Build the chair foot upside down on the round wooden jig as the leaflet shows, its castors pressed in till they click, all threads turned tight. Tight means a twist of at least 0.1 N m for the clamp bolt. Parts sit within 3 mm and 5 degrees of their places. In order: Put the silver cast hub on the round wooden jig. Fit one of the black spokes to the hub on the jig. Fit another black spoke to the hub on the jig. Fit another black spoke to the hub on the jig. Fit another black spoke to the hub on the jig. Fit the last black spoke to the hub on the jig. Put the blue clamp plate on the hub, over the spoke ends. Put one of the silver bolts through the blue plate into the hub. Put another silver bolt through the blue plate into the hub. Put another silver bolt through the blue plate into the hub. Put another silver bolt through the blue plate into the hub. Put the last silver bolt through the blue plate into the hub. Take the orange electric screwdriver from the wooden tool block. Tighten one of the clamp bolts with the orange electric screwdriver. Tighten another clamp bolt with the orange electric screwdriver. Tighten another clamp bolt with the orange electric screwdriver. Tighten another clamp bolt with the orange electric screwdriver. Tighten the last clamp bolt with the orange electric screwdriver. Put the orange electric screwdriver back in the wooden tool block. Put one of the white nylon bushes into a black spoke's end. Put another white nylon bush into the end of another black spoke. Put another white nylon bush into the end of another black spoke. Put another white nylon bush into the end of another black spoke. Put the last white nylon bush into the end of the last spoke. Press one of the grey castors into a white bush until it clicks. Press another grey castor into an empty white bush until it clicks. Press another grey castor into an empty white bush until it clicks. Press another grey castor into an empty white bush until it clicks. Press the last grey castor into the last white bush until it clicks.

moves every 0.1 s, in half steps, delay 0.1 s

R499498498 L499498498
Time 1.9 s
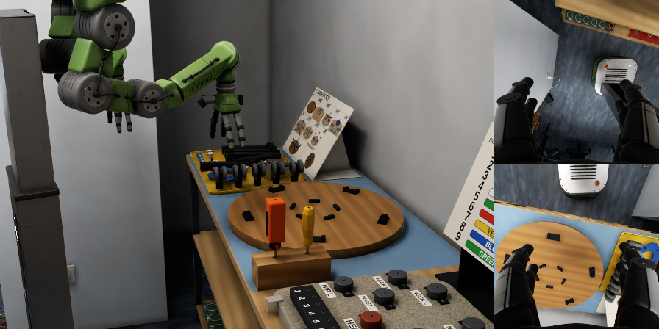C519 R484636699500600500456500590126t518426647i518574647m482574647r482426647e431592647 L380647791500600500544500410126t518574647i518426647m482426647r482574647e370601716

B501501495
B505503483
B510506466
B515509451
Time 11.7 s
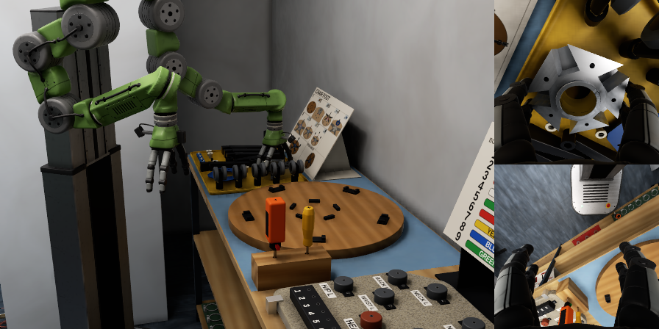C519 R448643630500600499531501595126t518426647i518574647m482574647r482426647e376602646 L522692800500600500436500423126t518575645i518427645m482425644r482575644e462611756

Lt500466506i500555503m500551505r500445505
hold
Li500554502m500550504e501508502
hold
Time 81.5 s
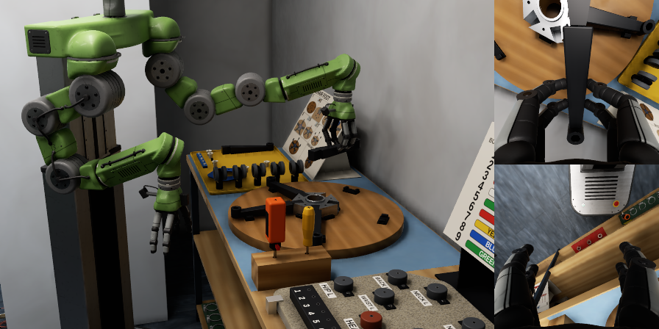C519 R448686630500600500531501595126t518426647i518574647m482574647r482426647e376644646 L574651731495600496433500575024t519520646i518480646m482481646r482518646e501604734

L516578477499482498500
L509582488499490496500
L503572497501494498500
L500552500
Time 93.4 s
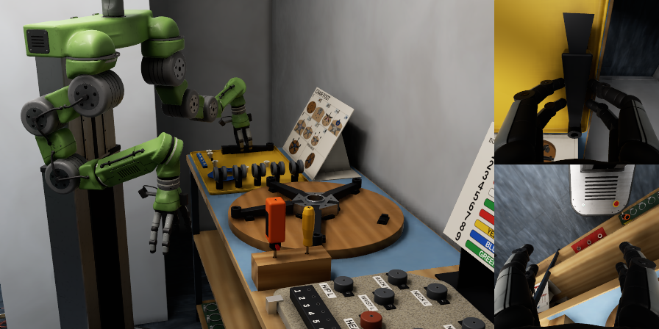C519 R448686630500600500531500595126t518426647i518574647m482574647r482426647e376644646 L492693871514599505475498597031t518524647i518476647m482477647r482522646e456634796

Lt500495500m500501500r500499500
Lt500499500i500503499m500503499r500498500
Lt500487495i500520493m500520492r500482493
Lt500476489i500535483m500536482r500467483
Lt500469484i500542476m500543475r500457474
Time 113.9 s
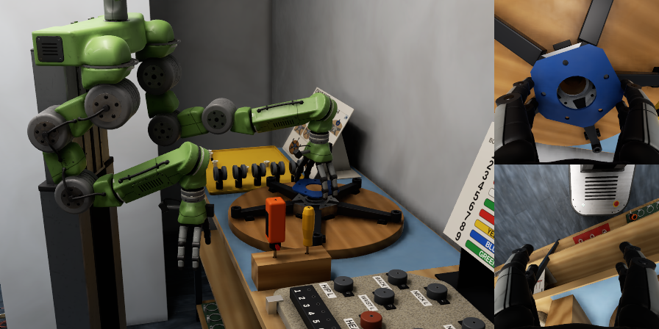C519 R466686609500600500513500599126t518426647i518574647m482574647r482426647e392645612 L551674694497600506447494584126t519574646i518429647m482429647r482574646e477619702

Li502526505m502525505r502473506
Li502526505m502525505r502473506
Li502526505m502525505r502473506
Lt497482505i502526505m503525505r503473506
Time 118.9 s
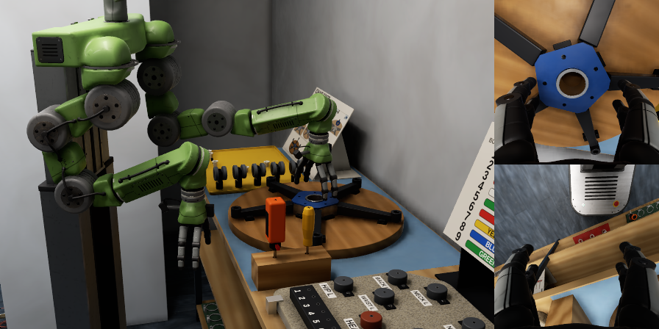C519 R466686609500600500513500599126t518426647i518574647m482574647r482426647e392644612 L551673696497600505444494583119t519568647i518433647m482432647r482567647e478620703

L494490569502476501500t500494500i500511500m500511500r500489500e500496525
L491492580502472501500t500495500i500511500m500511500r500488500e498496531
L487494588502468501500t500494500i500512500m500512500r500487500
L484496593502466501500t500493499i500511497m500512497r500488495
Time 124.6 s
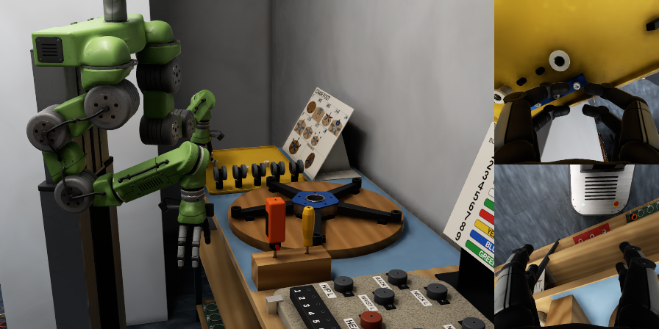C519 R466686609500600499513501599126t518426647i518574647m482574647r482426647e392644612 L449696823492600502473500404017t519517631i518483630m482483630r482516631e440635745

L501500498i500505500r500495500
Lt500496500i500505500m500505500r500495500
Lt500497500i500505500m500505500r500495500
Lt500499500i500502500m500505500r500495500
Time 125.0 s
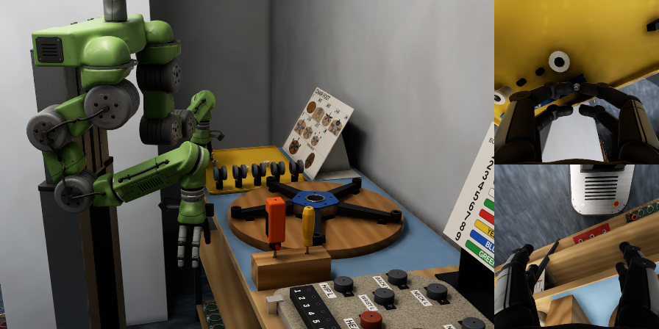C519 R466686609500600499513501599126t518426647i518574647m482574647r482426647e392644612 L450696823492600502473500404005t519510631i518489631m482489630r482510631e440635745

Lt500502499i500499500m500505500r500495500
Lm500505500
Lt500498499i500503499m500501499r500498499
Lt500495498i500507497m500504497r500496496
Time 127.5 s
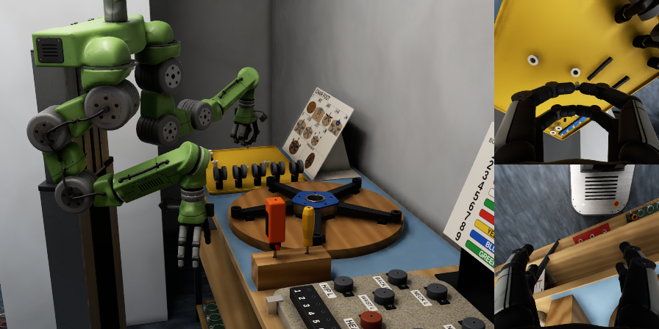C519 R466686609500600499513501599126t518426647i518574647m482574647r482426647e392645612 L499671801493600506438501421005t519510631i518490631m482494629r482505629e457626739

L599486414501526498500e532490471
L593490406499526498500e529492468
L586492400498528499500e531502469
L579492395498528499500e529506466
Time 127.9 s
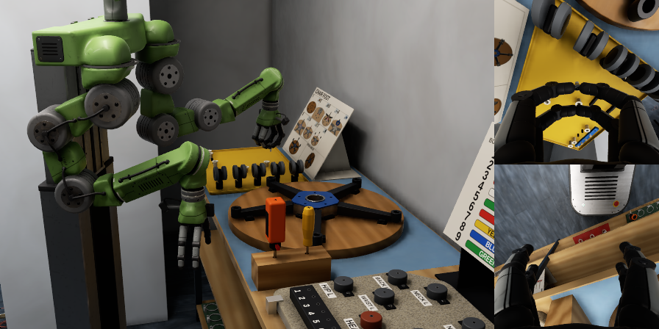C519 R466686609500600499513501599126t518426647i518574647m482574647r482426647e392644612 L518669784495600507425501433005t519510631i518490631m482494629r482505629e462625734

L576494392498528499500e526502465
L569494388499528498500e522496462
L561498384499528498500e520496462
L554500380498526499500e517498459
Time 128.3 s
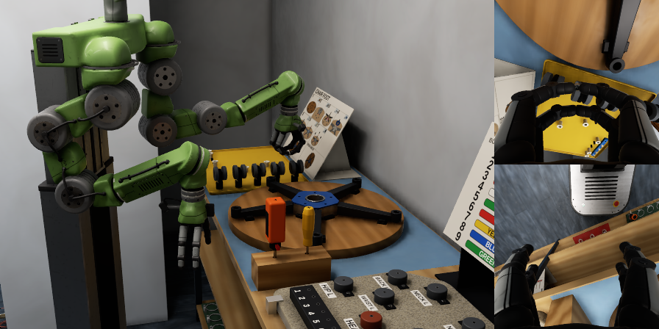C519 R466686609500600499513501599126t518426647i518574647m482574647r482426647e392645612 L533668760496600508413501451004t519510631i518490631m482494629r482505629e467625726

L547500376498526499500e517498459
L537502373498528499500e511500457
L528504371498528499500e507502456
L519506371498526499500e505502456
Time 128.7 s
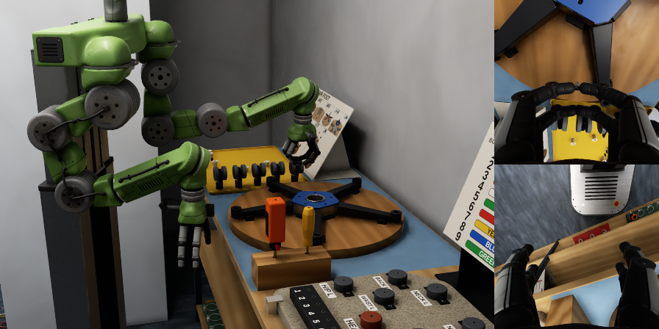C519 R466686609500600499513501599126t518426647i518574647m482574647r482426647e392644612 L543668733498600509405500470004t519510631i518490631m482494629r482505629e471625717

L514508369498528499500e503504455
L505510371498528499500e499506456
L497512377498526499500e498506460
Re500498500 L493516393498522499500e495510464
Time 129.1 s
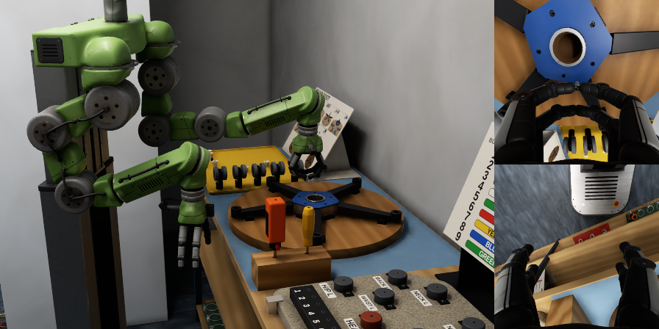C519 R466686609500600499513501599126t518426647i518574647m482574647r482426647e392645612 L545671702500600509400500492004t519510631i518490631m482494629r482505629e471626705

L490520413498518499500e495510472
L492526444498512499500e494512482
L494530469498506499500
L497518489
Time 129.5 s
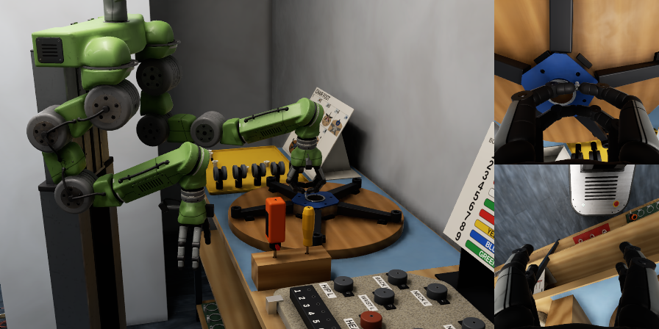C519 R466686609500600500513500599126t518426647i518574647m482574647r482426647e392644612 L543676689500600509400500501004t519510631i518490631m482494629r482505629e470628701

hold
L498500501i500507496m500504498
hold
hold
hold
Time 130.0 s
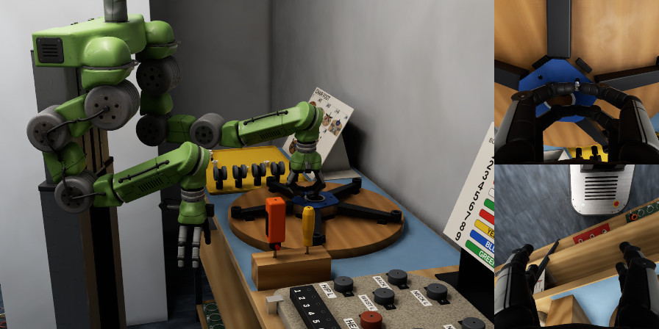C519 R466686609500600500513500599126t518426647i518574647m482574647r482426647e392645612 L543677688501600508400501502004t519510631i518490631m482493629r482505629e469629700

L498498501
L497500503t500497498i500504498m500502499r500498499
hold
L498498501m500501499
Lr500498499
hold
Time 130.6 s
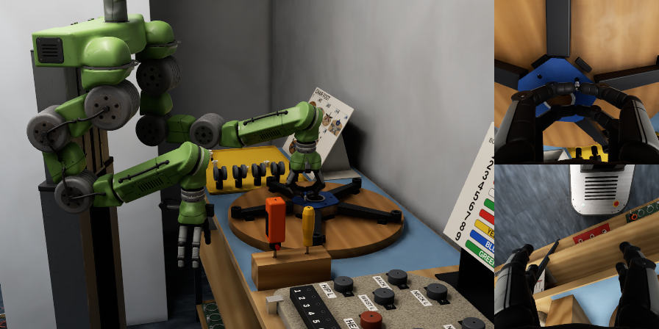C519 R466686609500600500513500599126t518426647i518574647m482574647r482426647e392645612 L543677688501600508400501501005t519510630i518490631m482493629r482506630e469629700

L498500501506500502500
L499500504514500502500
L498502506522500502500
L499500504524500502500
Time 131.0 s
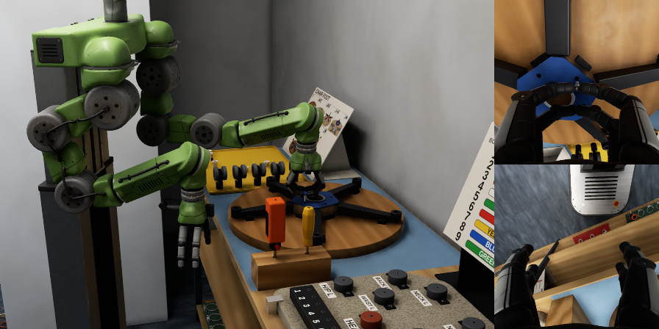C519 R466686609500600500513500599126t518426647i518574647m482574647r482426647e392645612 L543677689500599513400500501005t519510630i518490631m482493629r482506630e470629699

L499502504518500503500
L498506501
L498508501502500499500
L498508501
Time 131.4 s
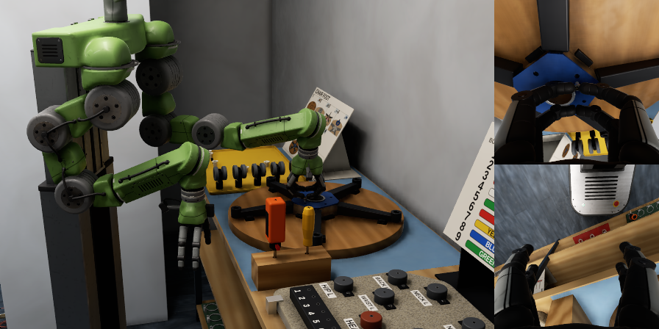C519 R466686609500600500513500599126t518426647i518574647m482574647r482426647e392645612 L543678690498597525400498501005t519510630i518490631m482493629r482506630e471629697

L498508499m500502499
L498498499i500506498m500503499r500497499
L499498502i500506497m500504498r500496498
Lt500496498
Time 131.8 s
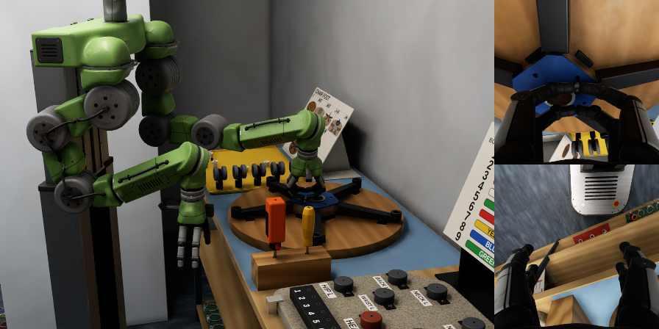C519 R466686609500600500513500599126t518426647i518574647m482574647r482426647e392645612 L543679690499597526400499501005t519510630i518490631m482493629r482506630e471629697

hold
hold
hold
L498490501
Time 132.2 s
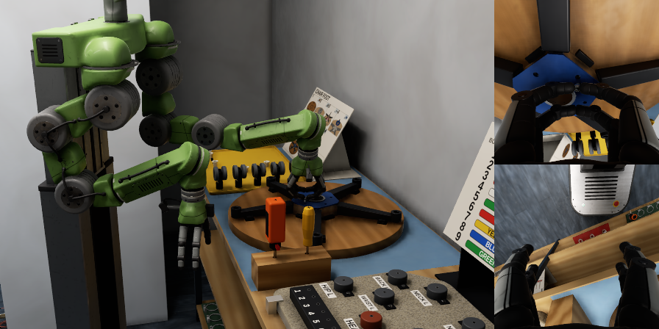C519 R466686609500600500513500599126t518426647i518574647m482574647r482426647e392645612 L543679690499597526400499501005t519510630i518490631m482493629r482505630e471629697

L498482499
L498484499
hold
hold
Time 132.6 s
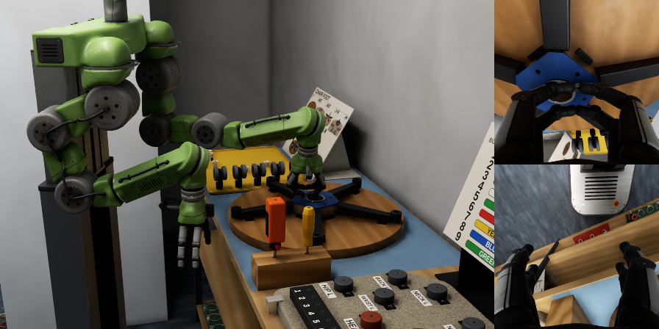C519 R466686609500600500513500599126t518426647i518574647m482574647r482426647e392645612 L543676690499597526400499501004t519510630i518490631m482493629r482505630e471628697

hold
L498500499494500498500
L499500498486500498500
L499500498480500499500
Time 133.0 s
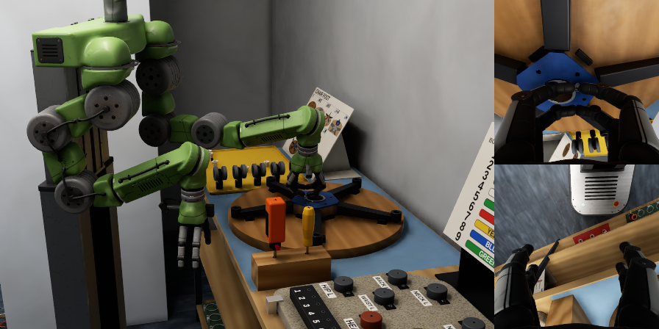C519 R466686609500600500513500599126t518426647i518574647m482574647r482426647e392645612 L543676689500597523400499501004t519510630i518490631m482493629r482505630e471628697

L499498498475500500500
L497498497475500500500
L497500497477500500500
L499500498478500498500
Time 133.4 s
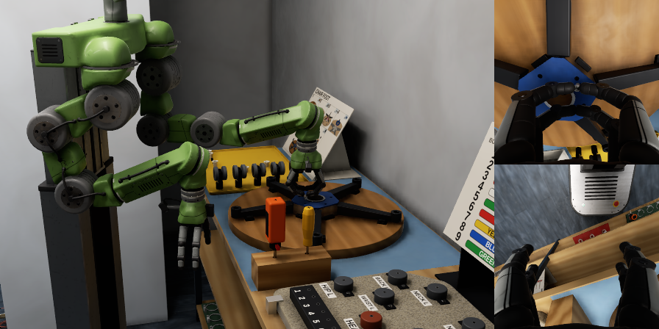C519 R466686609500600500513500599126t518426647i518574647m482574647r482426647e392645612 L543677688500600506400499502004t519510630i518490631m482493629r482505630e470628700

L499500496476500498500
L499502498482498499500
L498506499
L498510501498500501500
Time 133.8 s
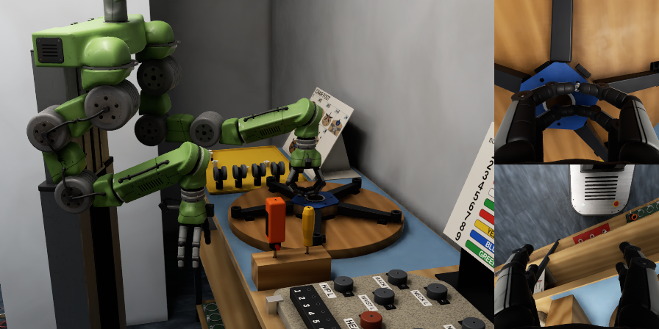C519 R466686609500600500513500599126t518426647i518574647m482574647r482426647e392645612 L543677687500600492400500501004t519510630i518490631m482493629r482505630e468629704

L498510499i500507496m500504498
L498510499
L498510499
L498508501
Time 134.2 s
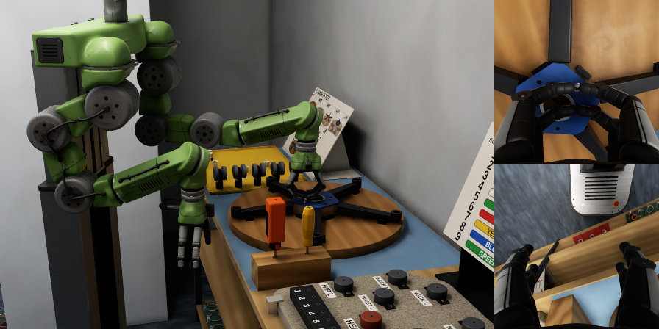C519 R466686609500600500513500599126t518426647i518574647m482574647r482426647e392645612 L543680687499600491400499501004t519510630i518490631m482493629r482505630e468630704

L497508505m500505498
L497508505r500495497
L498498499t500495498i500509495m500505497
L499498498500500500500
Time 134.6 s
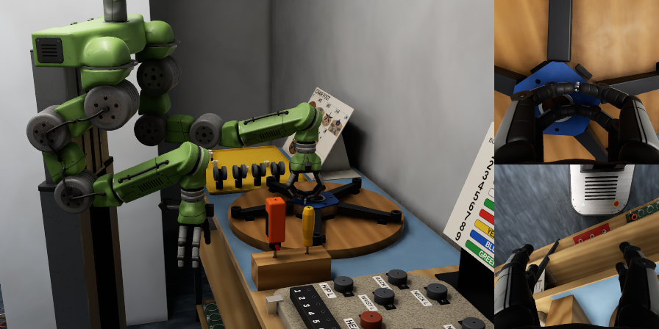C519 R466686609500600500513500599126t518426647i518574647m482574647r482426647e392645612 L543680688500600491400500501005t519510630i518489631m482493629r482505630e468630704

Lm500505497
hold
hold
hold
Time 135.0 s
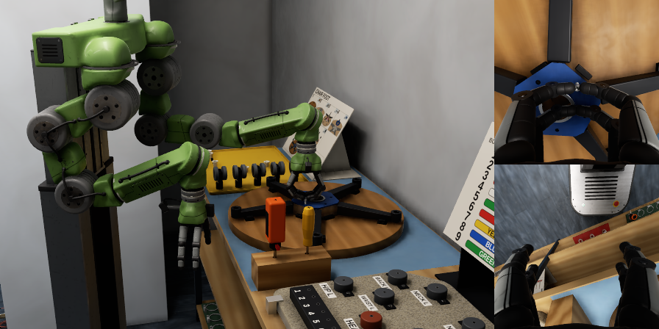C519 R466686609500600500513500599126t518426647i518574647m482574647r482426647e392645612 L543680687500600491400500501004t519511631i518490631m482494629r482505630e468630704

L498498499t500495497i500507496m500504498
Lt500498499i500503499m500502499r500498499
Lt500501500i500499500m500499500r500501500
L498494499
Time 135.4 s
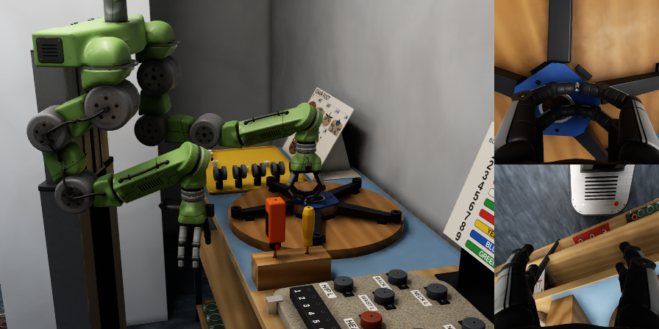C519 R466686609500600500513500599126t518426647i518574647m482574647r482426647e392645612 L543680687500600491400500501004t519511631i518490631m482493629r482506630e468630704

L498482499t500502500i500498500m500498500r500502500
L498472499t500505500i500495500m500495500r500507500
L498480501t500506500i500494500m500492501r500509501
Lm500493501r500508501
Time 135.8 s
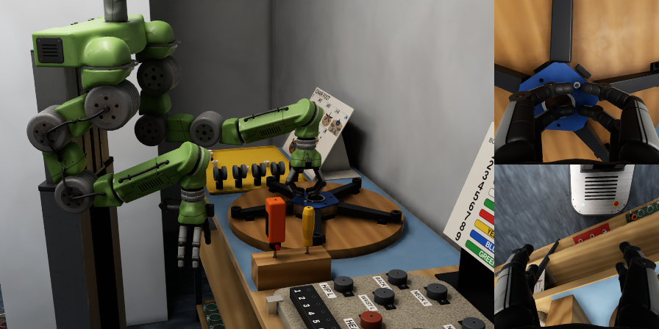C519 R466686609500600500513500599126t518426647i518574647m482574647r482426647e392645612 L543677687500600491400500501012t519515631i518487631m482489630r482510630e468629704

hold
L498498499t500500499m500498500
L497496503
L503490519500492500500m500499500e504500507
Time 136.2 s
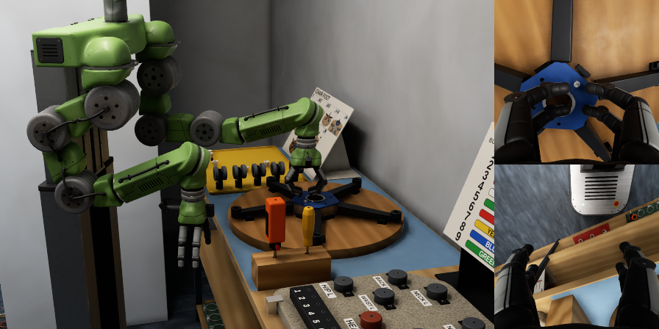C519 R466686609500600500513500599126t518426647i518574647m482574647r482426647e392645612 L543676687500600491400500501018t519517631i518483631m482484630r482516631e468628704

L508486541500484500500e507498514
L513484568498474501500e510492523
L514486590498466501500
L510490610499458502500
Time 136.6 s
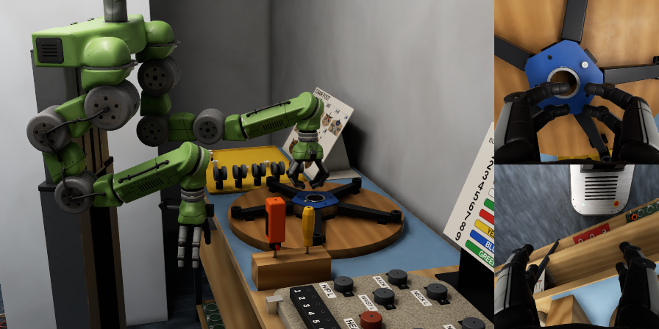C519 R466686609500600500513500599126t518426647i518574647m482574647r482426647e392645612 L546674698500599490401499487018t519517630i518483631m482483630r482517631e470627707

L504494625499452504500
L497494631499450504500
L490498634501450504500
L482498632501450502500e500496548
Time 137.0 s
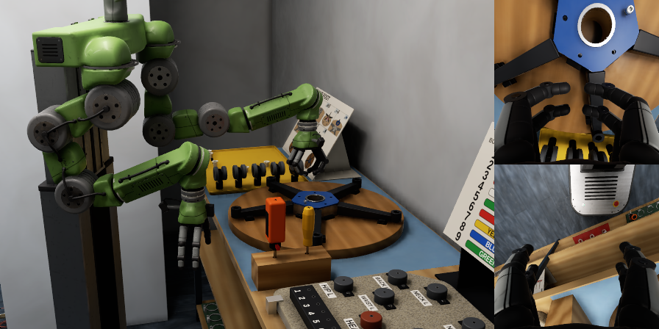C519 R466686609500600500513500599126t518426647i518574647m482574647r482426647e392645612 L547673725501599489412496453018t519517630i518483631m482483631r482517631e472624716

L472498629501452502500e498500547
L462498629501452504500e494498548
L457498625501452504500
L448500621503454505500
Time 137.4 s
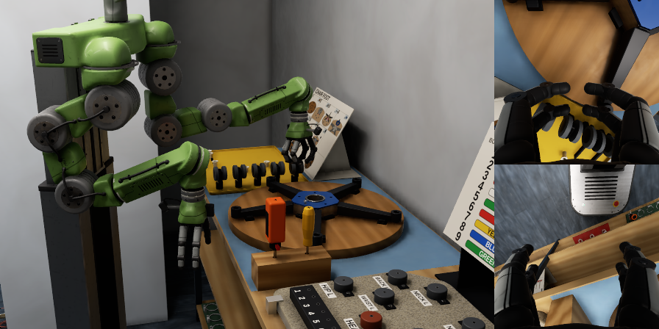C519 R466686609500600500513500599126t518426647i518574647m482574647r482426647e392645612 L541673753502599489435493425018t519517630i518483631m482483631r482517631e471623726

L438500618503454505500
L433500615503454505500
L428500611503456505500
L421500605502456507500
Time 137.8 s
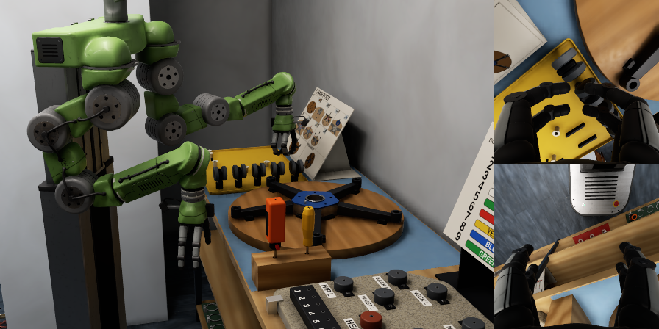C519 R466686609500600500513500599126t518426647i518574647m482574647r482426647e392645612 L529673779502599490464491407018t519517630i518483631m482483631r482517631e468621736

L415502602502456507500e477498541
L409506596502456507500e471502540
L402506590503456505500e468502537
L398506583504458507500e466502535
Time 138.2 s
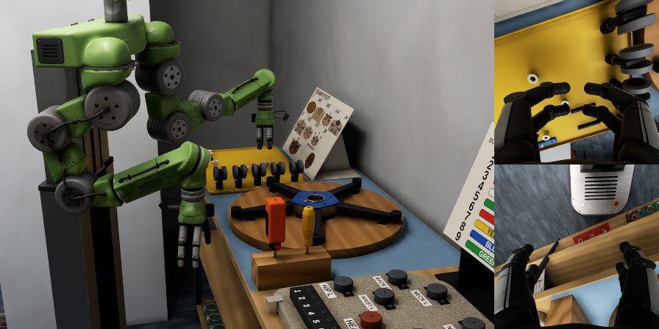C519 R466686609500600500513500599126t518426647i518574647m482574647r482426647e393645612 L511674801501600491497491400018t519517630i518483631m482483631r482517631e463620746

L395508578504458507500e467502533
Re500498500 L390512573504458507500e465516532
L387514568504460507500e463520532
L385516561504460507500e461514529
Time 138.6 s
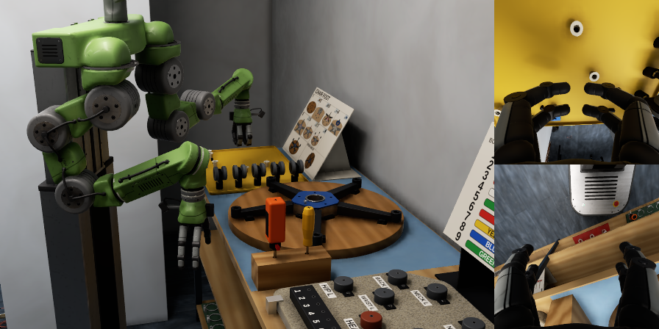C519 R466686609500600500513500599126t518426647i518574647m482574647r482426647e393645612 L488677818499600492529493404018t519517630i518483631m482483631r482517631e456621754

L382520556504460507500e460510527
Re500500500 L382522548504460507500e459514524
L384528540504464507500
L397530531504468507500
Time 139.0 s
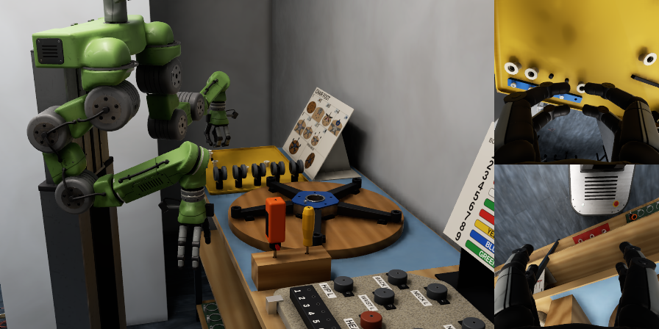C519 R466686609500600500513500599126t518426647i518574647m482574647r482426647e393645612 L463682831496600493556496417018t519517630i518483631m482483631r482517631e447624760

L416534521503474505500
L443536514503482503500
L469536506503490503500
L488524499
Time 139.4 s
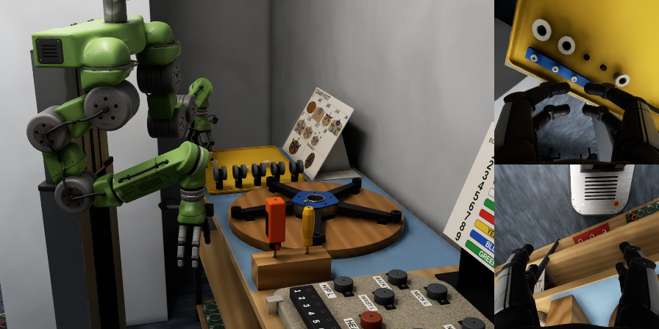C519 R466686609500600499513501599126t518426647i518574647m482574647r482426647e393645612 L446690836494600494570499429018t519517630i518483631m482483631r482517631e440627763

L499508498
hold
hold
hold
hold
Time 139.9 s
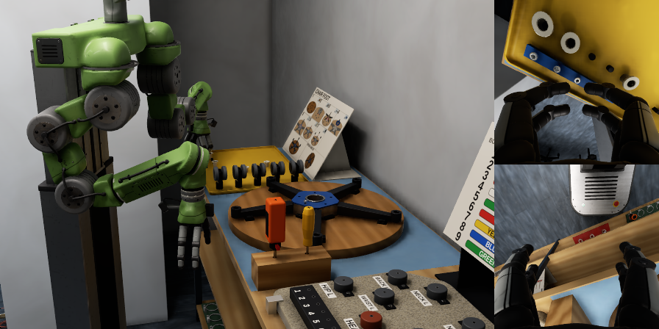C519 R466686609500600499513501599126t518426647i518574647m482574647r482426647e393645612 L446692836494600494570500428018t519517630i518483631m482483631r482517631e440628763

L501498498
L501498496
hold
L501498498
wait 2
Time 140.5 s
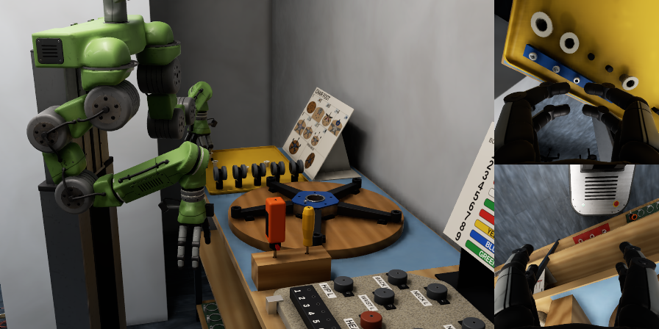C519 R466686609500600499513501599126t518426647i518574647m482574647r482426647e393645612 L446692836494600494570500428018t519517630i518483631m482483631r482517631e440628763

L500508500
L500518500498500499500
L500518500
L499514498
